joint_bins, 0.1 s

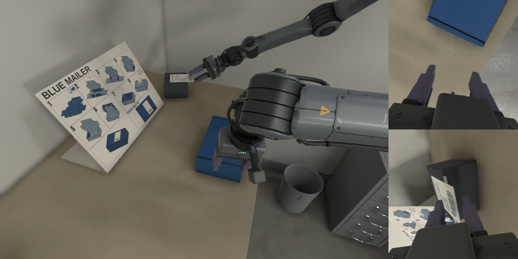R joints 28 30 -22 42 -13 3 123, 702 -450 80, 88 6 -47, -47 -4 -88, 32. L joints 53 17 -42 52 -80 -38 9, 608 147 152, 9 -22 -97, -99 4 -10, 60. Torso joints 608. Base. Camera 702 505 582, -1 -75 -66, -100 -1 2

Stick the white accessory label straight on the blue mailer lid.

128 128 128 128 128 128 128 8 128 128 128 128 128 128 128 163 128 128 128 128
